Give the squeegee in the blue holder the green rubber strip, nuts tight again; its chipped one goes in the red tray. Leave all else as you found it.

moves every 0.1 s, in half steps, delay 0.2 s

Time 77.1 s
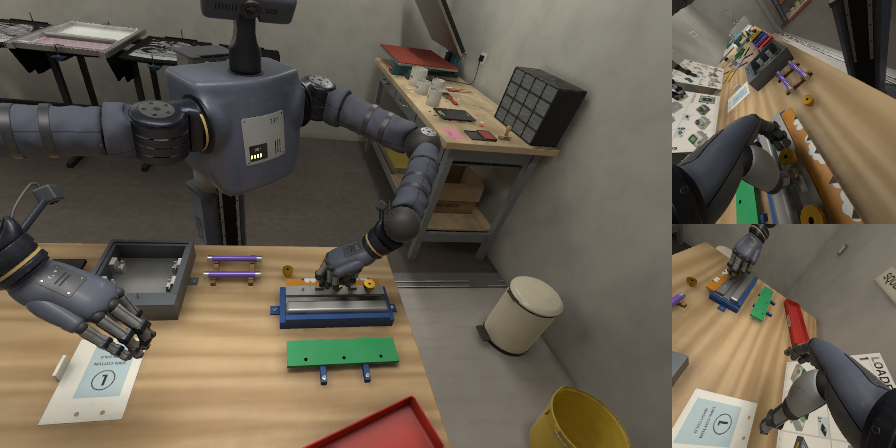C537 R433616323500600500600500493096t515488623i521606624m504606625r487607622l472604602e349571373 L522647386500600499599500488034t515478624i524429625m506428625r490459566l478461559e566589451

Lm500511500
Lt500498499i500500499m500499500
L501504501499482499500t501494497i499501498m500498499r500500497l501500498
L501504501499440499500t502489496i499503498m500501498
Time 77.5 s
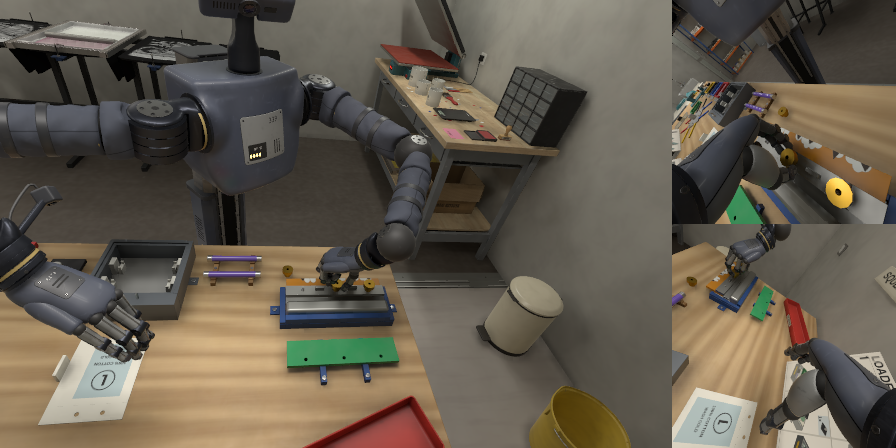C537 R432616323500600500600500493096t515488623i521606624m504606625r487607622l472604602e349571373 L522647386500600500589500455021t514472625i524436626m507436626r490459566l478461559e562588445

L501502501500404500500i499504499r500500497l501499497e549496576
L500500503500390500500t503489498i499506499m500504499r500500497
L500500503500392500500t504490498i499507499l501500498
L497500503499402501500i499508498r500500497l500500498e533464570
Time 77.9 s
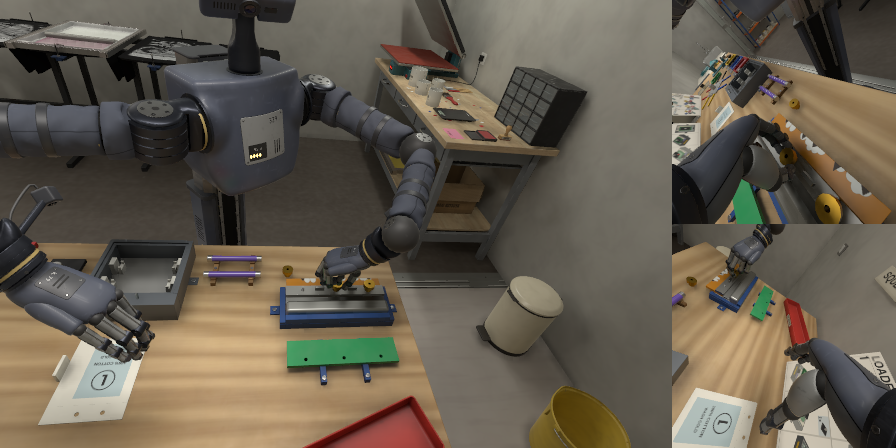C537 R432616323500600500600500493096t515488623i521606624m504606625r487607622l472604602e349571373 L522648386501600500600499491020t513470623i524435625m506435624r490460563l479460557e568588454

L499502501497410500500t504490498m499505499l500500498e521440545
L499502501497420500500r500499497l500500498
L499500501499434501500
L499502501499442501500t504491498i498506499m500502499r500499497l500499498e497440500
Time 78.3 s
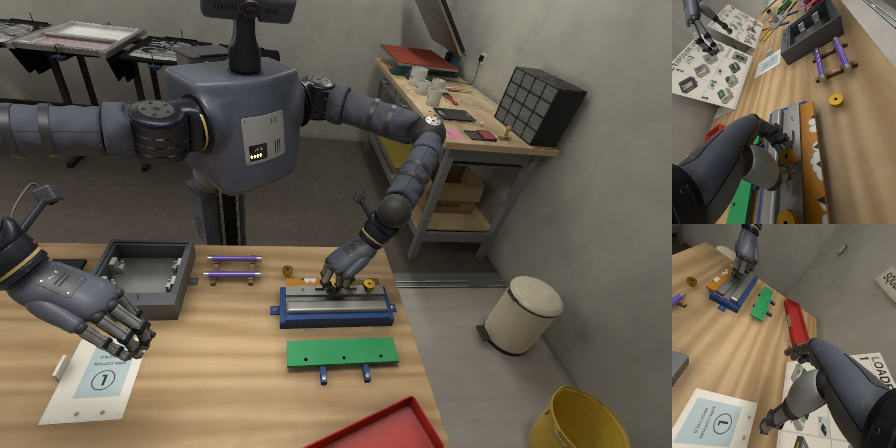C537 R433616323500600500600500493096t515488623i521606624m504606625r487607622l472604602e349571373 L522648386501600500576499565019t513470624i524436625m506436624r490460560l479460554e575577469

L499502501500444500500t505489497i498507498
L497502503500442500500m500503499r500499498
L499502501501436501500l500499499
L499502501499432501500r500499499
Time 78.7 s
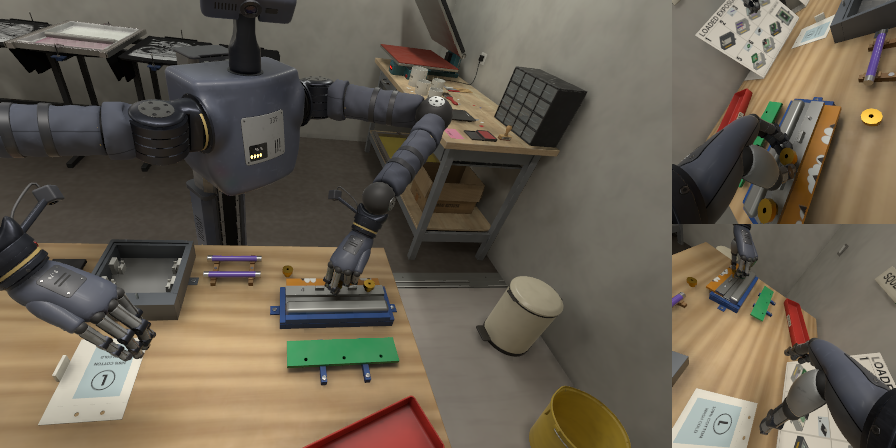C537 R433616323500600500600500493096t515488623i521606624m504606625r487607622l472604602e349571373 L522647386501600500542499591019t514470624i524435625m506436625r490459557l478459552e574569469

L500502500500422500500
Re500498500 L499502499500406500500e486544457
L499502499500392500500
L499502499499386499500e459536415
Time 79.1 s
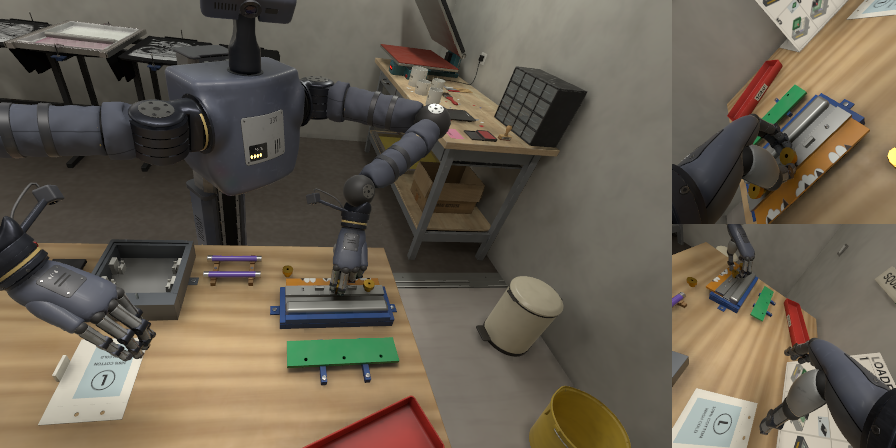C537 R433616323500600500600500493096t515488623i521606624m504606625r487607622l472604602e349571373 L522647386500600500490500600019t515470624i524435625m506437625r490458556l478458551e574578465

L500502497500386497500
L500502497501386499500
L500502500503386500500e441514417
L500502500501386499500e435478417
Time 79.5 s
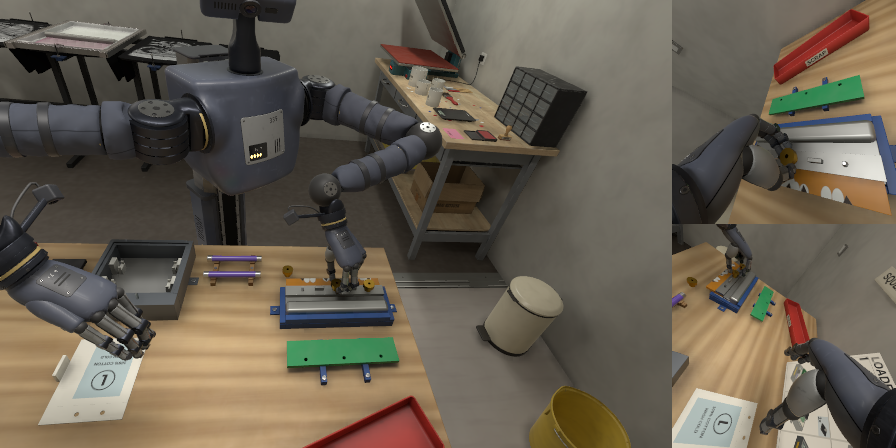C537 R432616323500600500600500493096t515488623i521606624m504606625r487607622l472604602e349571373 L522647386500600499421500562019t515471624i523436625m506437624r490458556l478458551e564587448

L501502499501386499500e440490432
L501502499501386499500e448502448
L501500501501402501500e461496463
L503492500503444500500e480484481
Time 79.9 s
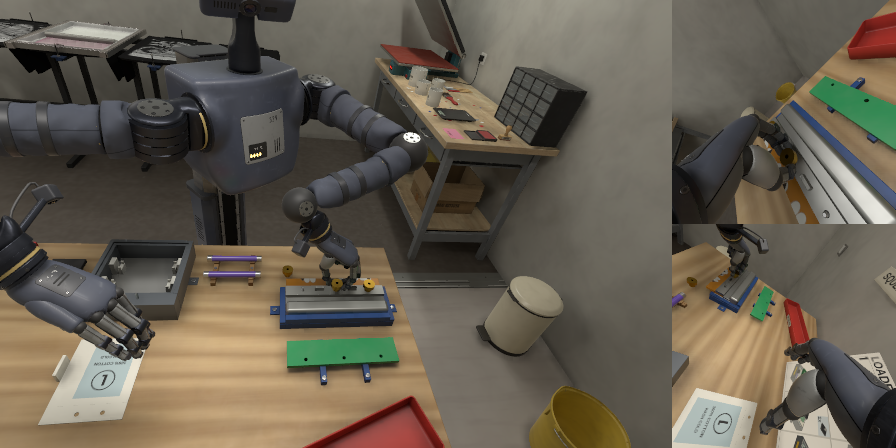C537 R432616323500600500600500493096t515488623i521606624m504606625r487607622l472604602e349570373 L522647386500600499401500485019t515471624i523436625m506437624r490458556l478458551e553585435

L501488501e491484492
Re500504500 Lt502488497e500488497
Lt501490497i499506498m501501499r499499500
L499500501t500493498m501500499
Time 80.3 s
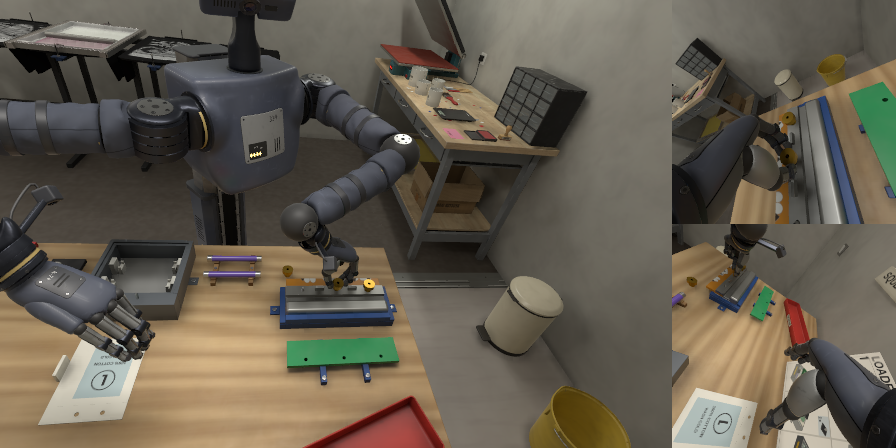C537 R432616323500600500600500493096t515488623i521606624m504606625r487607622l472604602e349570373 L522646386501600500412501452019t516471624i523435625m506438624r490458556l478458551e550582432

hold
Li499506499
hold
L497486506500512500500
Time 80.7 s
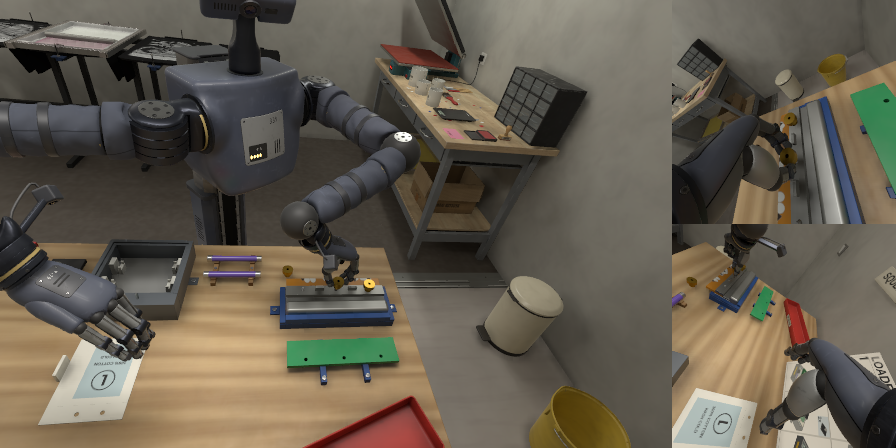C537 R432616323500600500600500493096t515488623i521606624m504606625r487607622l472604602e349570373 L522645386501600500412501452020t515471624i523435625m507436624r489457556l478458551e550582432

L490466513500526500500
L474464536500534500500
L455480565500536500500e515478514
L443496584500536500500t501491498i499507498m500502499e509482508
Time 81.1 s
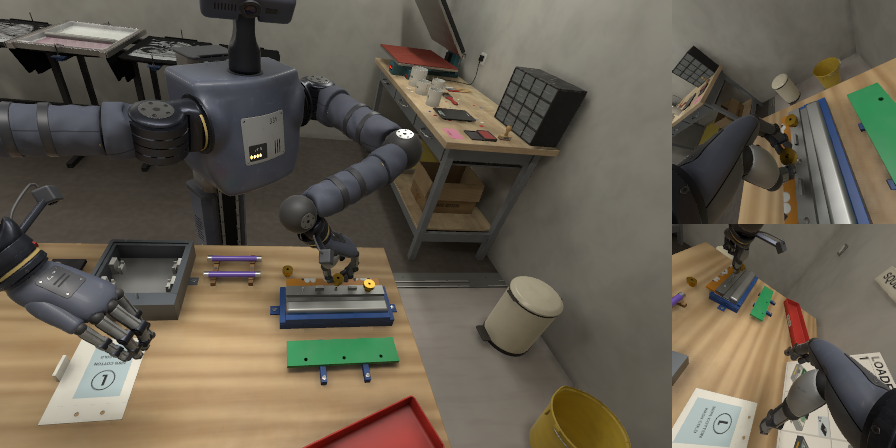C537 R433616323500600500600500493096t515488623i521606624m504606625r487607622l472604602e349570373 L521642387501600500408501460020t515471624i523435626m507436624r489457556l478458551e551579433

L442508588501536501500t501490498m500503499
L451534572501536501500t502489498i499508498e499524501
L466562550501534501500e497554500
L482574527501534501500t502489497e500562506
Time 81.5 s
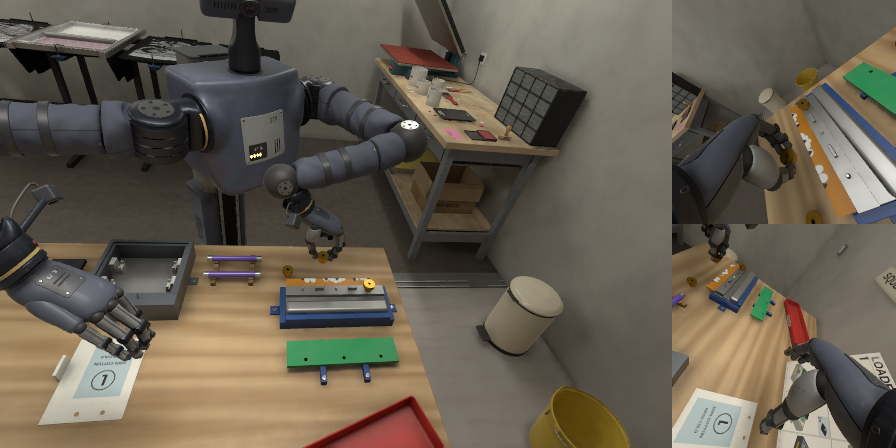C537 R432616323500600500600500493096t515488623i521606624m504606625r487607622l472604602e349570373 L509640405501600499401501489019t514470624i523435625m507436624r489457556l478458551e553578434

L493572510500536500500t501493498i499506498m500502500e502544507
L499558504500536500500t501492498i499507498
L499542501500536500500t502491498m499503499
L500524500500524500500t502489497i499508498
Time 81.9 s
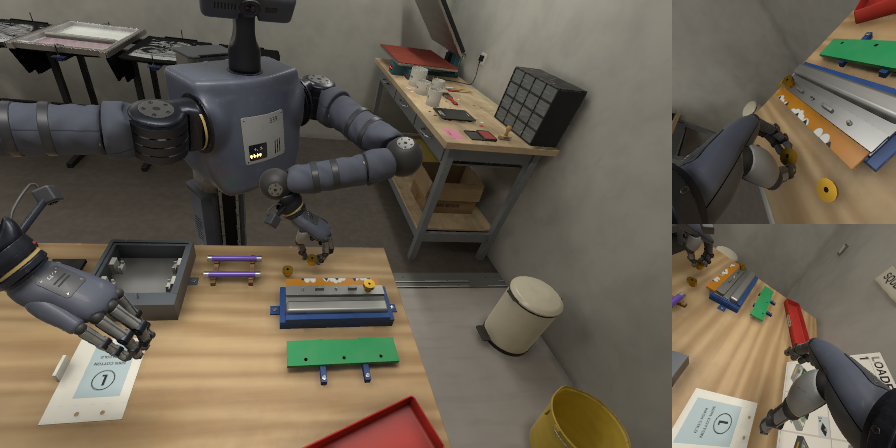C537 R433616323500600500600500493096t515488623i521606624m504606625r487607622l472604602e349570373 L506655410500600500401501515020t515470624i524435625m507436624r489457556l478458551e553587436

hold
Lt502491497i499507498
Lt502490497i499508498
Lt502491498i499507498
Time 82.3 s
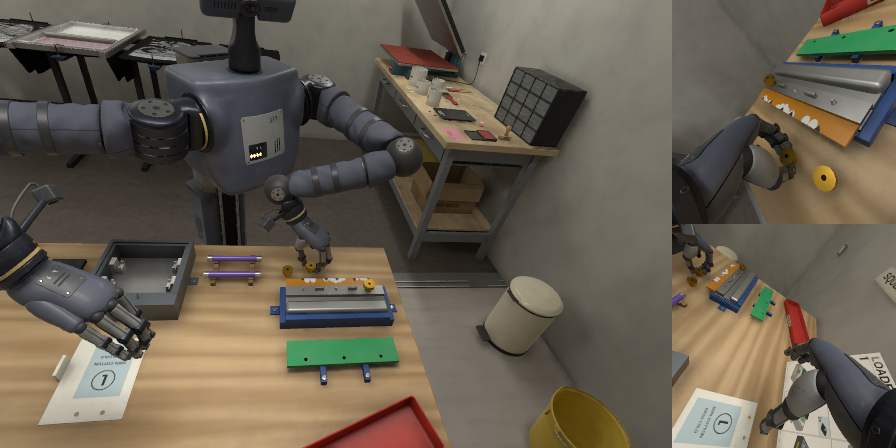C537 R432616323500600500600500493096t515488623i521606624m504606625r487607622l472604602e349570373 L506659410500600500404501529019t514470624i524435625m506437624r489457556l478458551e554587436

L500504500500500500500t501496499i500503499m500501499
Lt500501500i500499500m500499500
Lt500502500i500498500m500498500
L500502500t500503500i500497500m500497500
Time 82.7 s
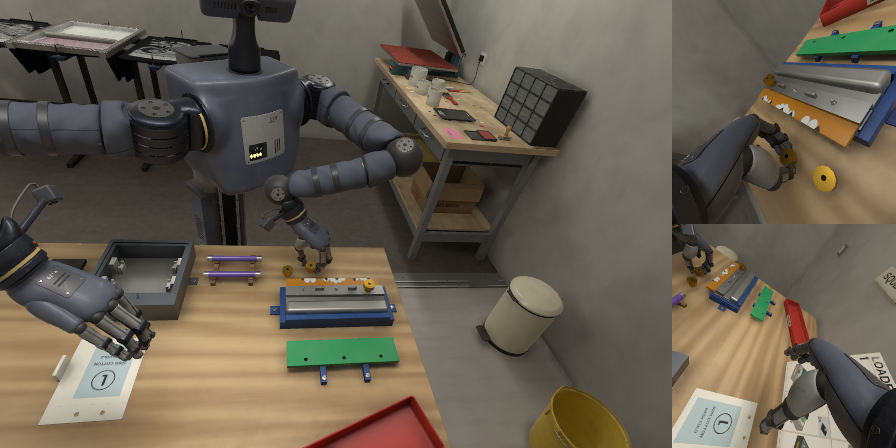C537 R432616323500600500600500493096t515488623i521606624m504606625r487607622l472604602e349570373 L506659410500600499404501529020t514471624i524435625m506436624r489457556l478458551e554587436

L500482500500510500500t500504500i500496500m500496500
L500456500500526500500t500505500i500495500m500495501r500502503l501502502
L506430497500534500500t501504500m500495501r500501503l500501503
L515416492500536500500r500502507l501502506e529416533
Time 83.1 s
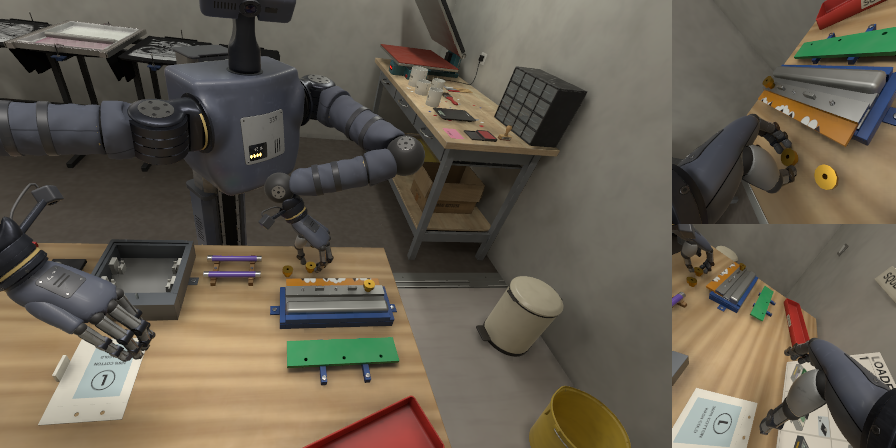C537 R432616323500600500600500493096t515488623i521606624m504606625r487607622l472604602e349570373 L505655410500600500407501537030t514476624i524430625m506432624r490457557l478458551e555583437

L542428476500536500500l500501504
L570456458500538500500r500500504
L589480449500538500500m501499500r500500502l500500502
L596494448500536500500r500500502e549472593
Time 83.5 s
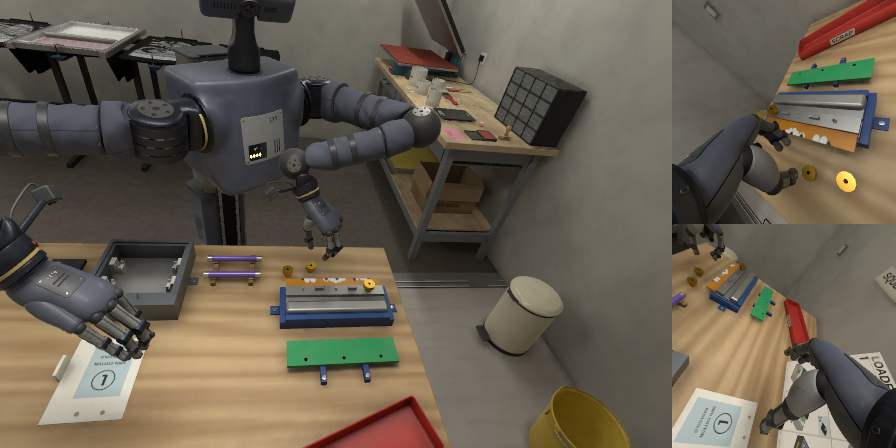C537 R432616323500600500600500493096t515488623i521606624m504606625r487607622l472604602e349570373 L514641405500600500421501561034t515478624i524428625m506429625r490459563l478460557e564567449

Re500504500 L596500448500536500500l501500502e538482585
L590504448500536500500e530490576
L577514454500536500500r500501501e521504556
L563526463499536499500e515510539
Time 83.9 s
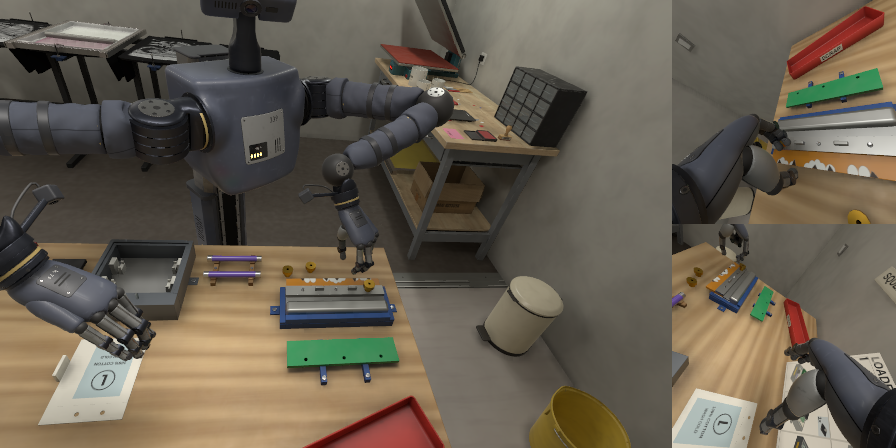C537 R433616323500600500600500493096t515488623i521606624m504606625r487607622l472604602e349571373 L533640394500600500440500580035t515478624i524428625m507428625r490459565l478460559e573563467

L538538481500536500500
L515540492499538501500
L501530499499552501500
L499516501500570500500e501474520
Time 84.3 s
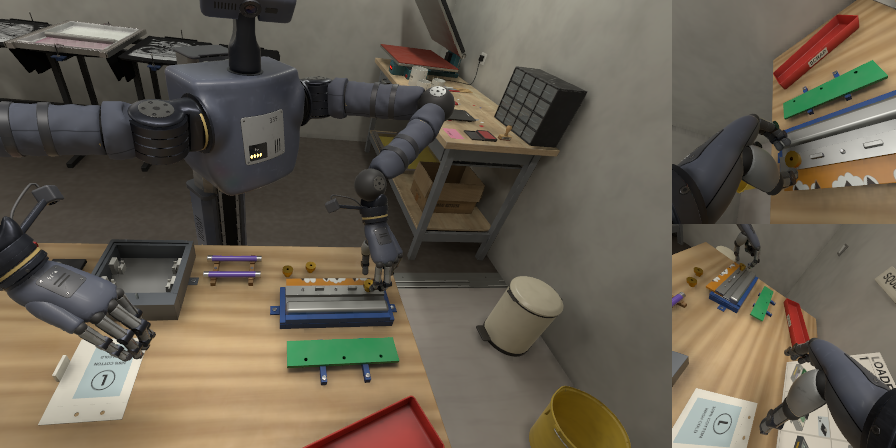C537 R433616323500600500600500493096t515488623i521606624m504606625r487607622l472604602e349571373 L542646388500600500464500593035t515478624i524428625m507428625r490460566l479460559e575566473

L499504501500578500500e490444505
L499500501500564500500e480432484
L500500500500546500500
L501500499500538500500e485464483
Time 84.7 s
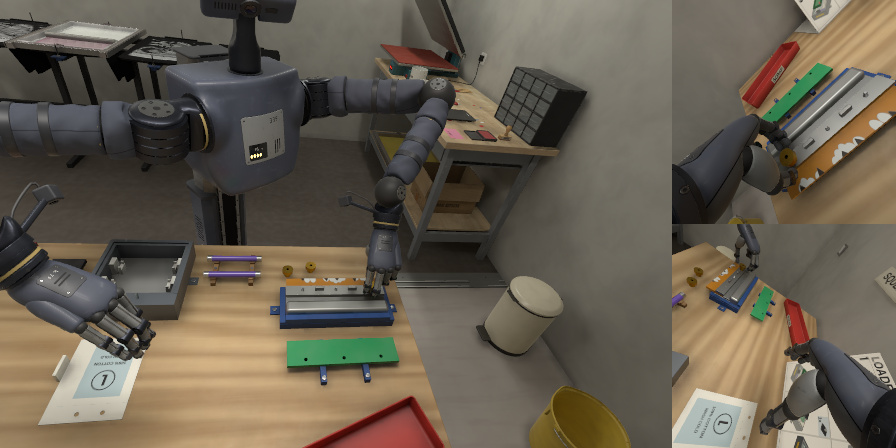C537 R433616323500600500600500493096t515488623i521606624m504606625r487607622l472604602e349571373 L542648389500600500512500599035t515478624i524428625m507428625r490460566l479460559e574557474

L501500499499536499500
L501502499500536500500
L501502501500538500500e528580532
L500502503500550500500
